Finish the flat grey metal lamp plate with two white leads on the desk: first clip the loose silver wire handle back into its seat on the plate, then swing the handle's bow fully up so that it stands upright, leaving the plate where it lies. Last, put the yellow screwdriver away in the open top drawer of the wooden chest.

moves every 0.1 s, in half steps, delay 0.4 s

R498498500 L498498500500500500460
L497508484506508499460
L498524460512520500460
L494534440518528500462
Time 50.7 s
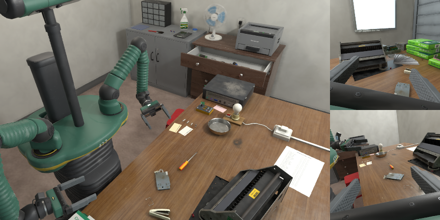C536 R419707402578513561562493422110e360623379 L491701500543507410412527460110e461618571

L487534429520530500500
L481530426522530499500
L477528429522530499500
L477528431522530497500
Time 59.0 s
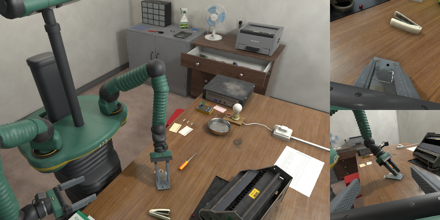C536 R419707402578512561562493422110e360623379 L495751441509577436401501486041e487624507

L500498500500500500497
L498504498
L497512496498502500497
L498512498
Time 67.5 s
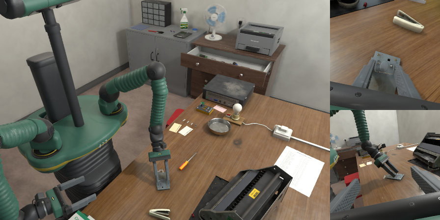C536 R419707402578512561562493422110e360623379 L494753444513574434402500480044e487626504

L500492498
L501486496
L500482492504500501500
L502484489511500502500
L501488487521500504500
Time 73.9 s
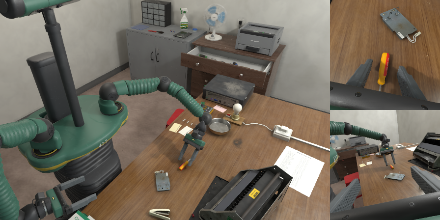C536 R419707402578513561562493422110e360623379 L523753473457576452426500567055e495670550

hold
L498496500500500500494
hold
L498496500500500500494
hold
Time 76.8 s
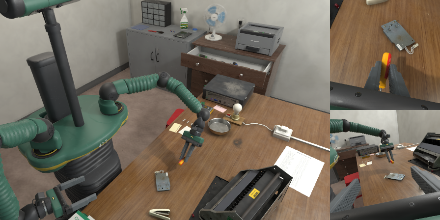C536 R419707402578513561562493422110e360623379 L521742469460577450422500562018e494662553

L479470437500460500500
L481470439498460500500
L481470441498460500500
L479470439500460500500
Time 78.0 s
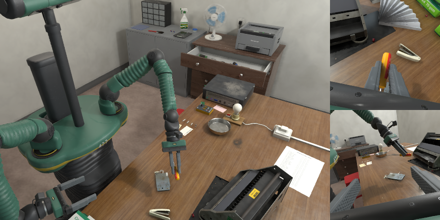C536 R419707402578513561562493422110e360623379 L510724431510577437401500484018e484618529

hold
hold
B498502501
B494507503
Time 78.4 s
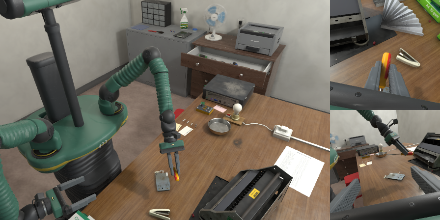C536 R419707402578512561562493422110e360623379 L510723429514577437402500479018e481615524

B490512505
B486517507
L502496508498500500500 B481522509
B477527511
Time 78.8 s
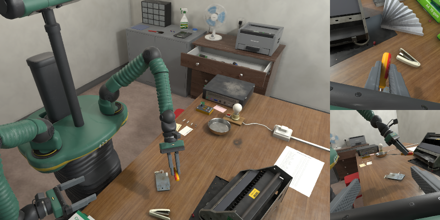C536 R419707402578512561562493422110e360623380 L510723430514577437402500479018e481615525

B474531513
B471534515
B467538517
B464542518
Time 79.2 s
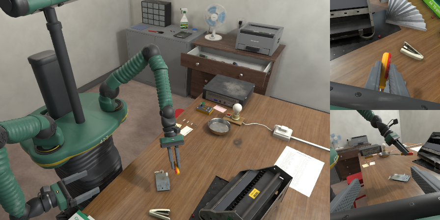C536 R420707412577512563564493423110e362623389 L511723441515577438403500477018e480615537

B461545519
B459547521
B457549522
B455552522
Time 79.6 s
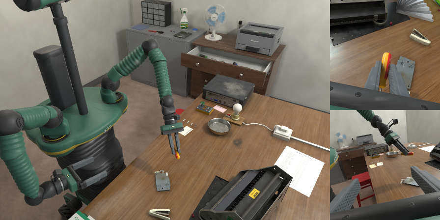C536 R423707434574512566567493426110e365623408 L512723467517577438404500473018e477615561

B454553523
B453554524
B452555524
L498498502 B452555524
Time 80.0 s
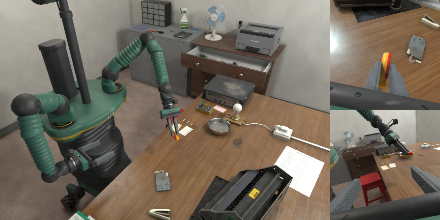C536 R425707464570512571572493430110e369623434 L512723502521577439406500467018e471615594

B453554523
B453554523
B454553523
B456551522
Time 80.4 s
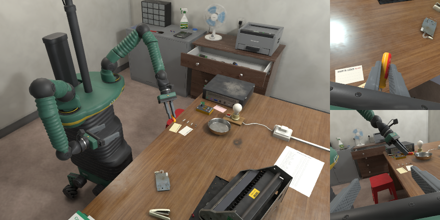C536 R425707498565512575576493436110e371623464 L508723543526577441408500460018e462615631

B458549521
B459546520
B462543519
B465541518
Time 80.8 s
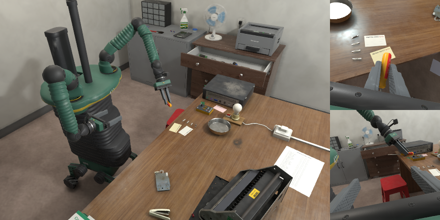C536 R422707533559513580581493441110e371623495 L502723584530577443411500454018e450615668

B468538516
B471533514
B475529513
B479525511
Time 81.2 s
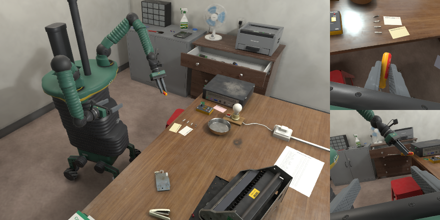C536 R418707563554513583584493446110e369623521 L495723618533576445414500448018e437615698

B483520509
B487515507
B491510504
B496505502
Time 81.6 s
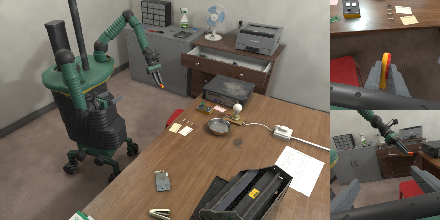C536 R414707584550513586586493450110e367623541 L488723643536576446417500445018e427615721

B499503501
B502506502
B504512503
B507519504
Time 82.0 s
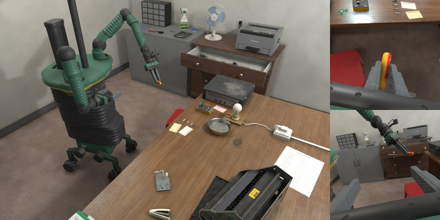C536 R411707594548513587587493452110e365623549 L484723655537576447418500443018e421615731

B508526506
B510532507
B512537509
B514541510
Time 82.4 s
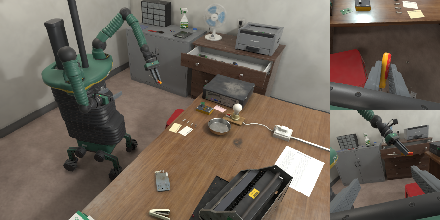C536 R413707595548512587588493453110e367623552 L485723657537577448418501442018e422615734

B515546511
B517551512
B518556514
B519559515
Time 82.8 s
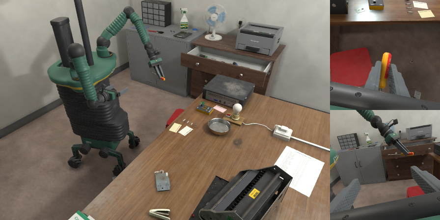C536 R422707610546512588589493455110e377623565 L493723673538577449420500441018e428615748

B520562515
B521565515
B521567516
B522568517
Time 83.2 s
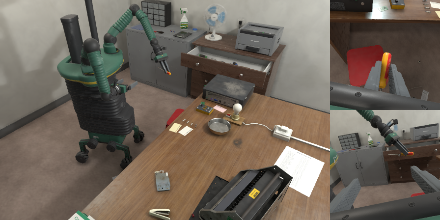C536 R436707632543512590590493458110e393623586 L505723697540577450422500438018e437615771

B522569517
B522569516
B522568516
B521567516
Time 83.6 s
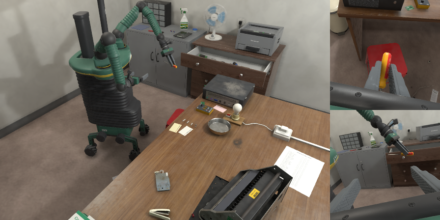C536 R453707662538512592592493462110e413623613 L519723730542577452425500434018e448615800

B521566516
B520563516
B519560515
B518557514
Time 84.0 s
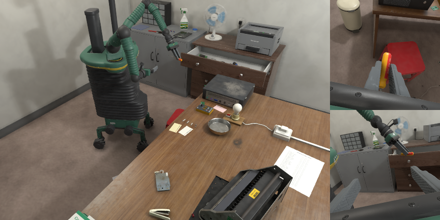C536 R470707695534513593594493467110e432623644 L532723766545577454428500430018e458615832

B517553512
B516548511
B514543511
B513538510
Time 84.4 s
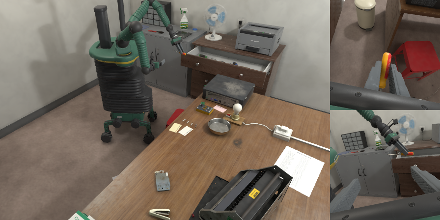C536 R484707726529513595596493471110e448623673 L543723800547577456432500427018e465615862

B511533508
B509527506
B506520505
B504514504
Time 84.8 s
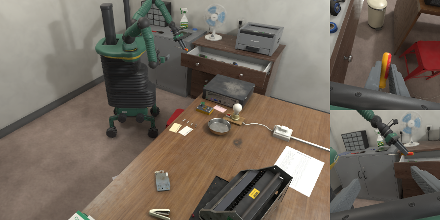C536 R494707750526513596597493475110e460623696 L550723827548577458434500425018e470615885

B503508502
B504504501
B511505502
B524510506
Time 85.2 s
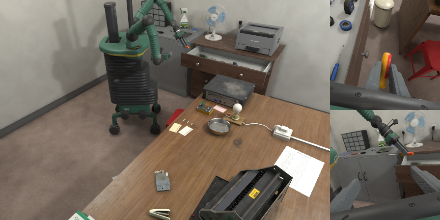C536 R499707764524513596597493477110e466623709 L554723842549576459436500423018e472615898

B537516509
B547520511
B552523512
B553523512
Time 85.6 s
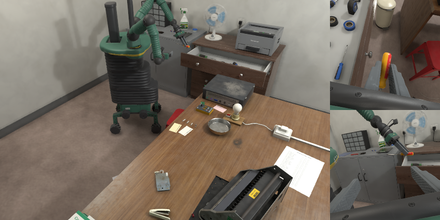C536 R501707767523512596597493477110e469623712 L555722845550576459436500423018e474615901

B550522512
B544518511
B533514508
B520508505
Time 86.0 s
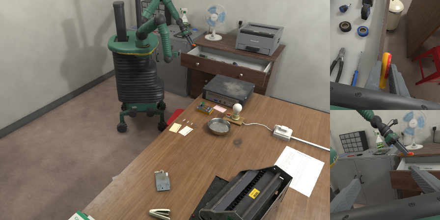C536 R522707778520512597598493481110e492623723 L574723858551577461439500421018e490615912

hold
hold
hold
hold
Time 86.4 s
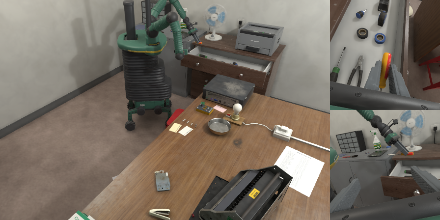C536 R543707791517513598598494484110e513623734 L592723872552577462441500419018e506615923

hold
hold
hold
hold
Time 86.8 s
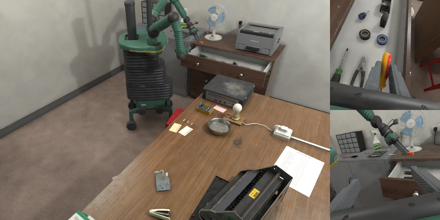C536 R543707791517512598598493484110e515623734 L592722873552576463442500419018e507615924

hold
hold
L534526495500498500500
L567554490
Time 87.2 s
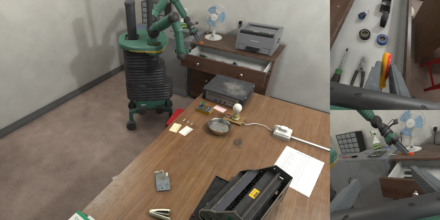C536 R544707791517513598598493484110e515623735 L592723873552577463442500419018e507615924

L583572487500496500500
L581572487
L572574485502496498500
L562576485502496498500
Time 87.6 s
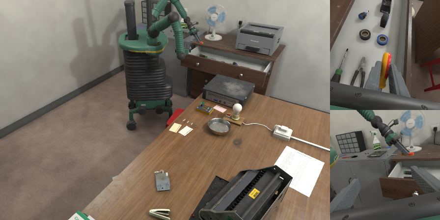C536 R544707791517512598598493484110e515623735 L595725872552577463442500419018e510617923

L551578481
L545580480
L539582480
L534584479
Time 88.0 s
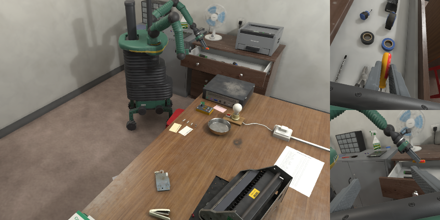C536 R544707791517513598598493484110e515623735 L610738870552577463443499418018e526633919

L530582479
L527578480
L518568486
L511554492
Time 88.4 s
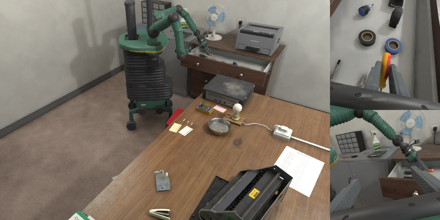C536 R544707791517513598598493484110e515623735 L622758865553577464444500417018e535650914

L504536499
L500524500
hold
L496502501
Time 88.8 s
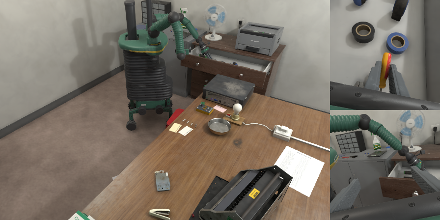C536 R544707791517513598598493484110e515623735 L628775861553577464444500417018e539669909

L496502503
hold
hold
L496500503500500502518
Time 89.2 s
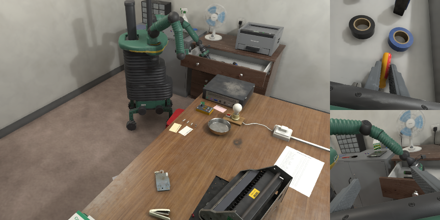C536 R544707791517512598598493484110e515623734 L629780861554576464444501417018e538676908

L496498501
L498494500
L498488500
L496472503
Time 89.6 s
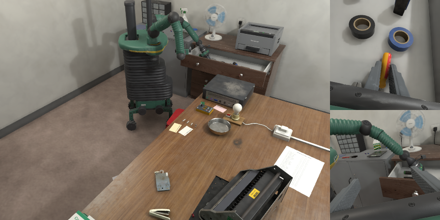C536 R544707791517512598598493484110e515623734 L629780861554576464444501417018e538676908

L493456506
L488446509
L482442512
L470432521
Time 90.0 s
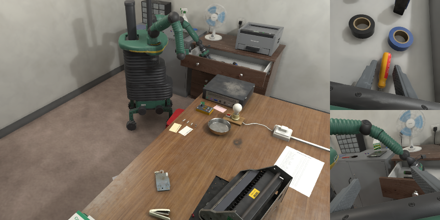C536 R544707791517512598598493484110e515623735 L629780861553577465444500417036e538675908

L453424530
L444418536498500500500
L443418539
L443418539
